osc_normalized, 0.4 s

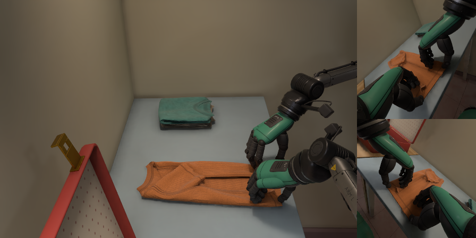R 300 -198 20, 0 16 -99, 95 31 5, 27, tips 15 26 124, 21 67 125, 4 68 125, -13 69 121, -27 71 109. L 312 -99 19, -4 -16 -99, -84 53 -5, 27, tips 15 -26 124, 21 -68 125, 4 -68 125, -12 -69 122, -28 -71 110. Base. Camera 498 539 630, 3 -85 -53, -100 0 -5

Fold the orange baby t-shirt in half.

[-0.001, -0.001, -0.020, 0.000, 0.000, 0.000, 0.64, 0.003, 0.056, -0.016, 0.000, -0.027, -0.003, 0.000, -0.014, -0.004, 0.000, -0.040, 0.000, 0.002, -0.040, 0.000, 0.001, -0.001, -0.012, 0.000, 0.000, 0.000, 0.64, 0.005, -0.062, -0.012, 0.000, 0.024, -0.003, 0.000, 0.014, -0.004, 0.000, 0.036, -0.001, 0.000, 0.036, 0.000, 0.000, 0.000, 0.000]
